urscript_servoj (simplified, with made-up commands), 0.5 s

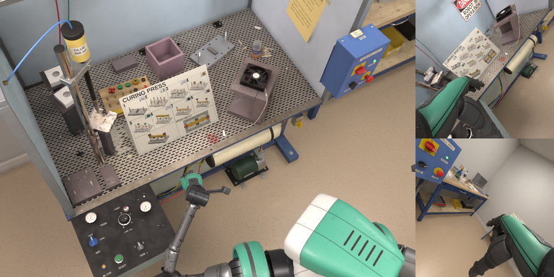R joints 73 137 -59 130 64 -47 55, 339 -578 359, 26 -28 -92, 74 -56 38, 72, tips 15 -12 123, 15 106 124, 6 43 75, -10 40 66, -21 39 60. L joints 12 55 18 137 56 -99 29, 409 314 255, 0 0 -100, -100 0 0, 96, tips 15 12 123, 21 -106 124, 4 -106 125, -13 -107 122, -28 -104 102. Torso joints 245. Base. Camera -254 436 1758, 50 -12 -86, -17 -99 4
right: servoj([1.2678, 2.3843, -1.0309, 2.2764, 1.1253, -0.8171, 0.9594])
right: rq_move(65)
right: set_thumb([0.015, -0.012, 0.123])
right: set_index([0.015, 0.106, 0.124])
right: set_middle([0.006, 0.043, 0.075])
right: set_ring([-0.010, 0.040, 0.066])
right: set_little([-0.021, 0.039, 0.060])
left: servoj([0.2017, 0.9535, 0.3088, 2.3878, 0.9745, -1.7192, 0.4999])
left: rq_move(0)
left: set_thumb([0.015, 0.012, 0.123])
left: set_index([0.021, -0.106, 0.124])
left: set_middle([0.004, -0.106, 0.125])
left: set_ring([-0.013, -0.107, 0.122])
left: set_little([-0.028, -0.104, 0.102])
set_torso([0.245])
set_base([0.000, 0.000, 0.0000])

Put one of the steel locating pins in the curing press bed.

right: servoj([1.2674, 2.3847, -1.0272, 2.2799, 1.1247, -0.8210, 0.9619])
right: rq_move(64)
left: servoj([0.1975, 0.9513, 0.3139, 2.3859, 0.9750, -1.7181, 0.4956])
set_base([0.054, -0.009, 0.2747])
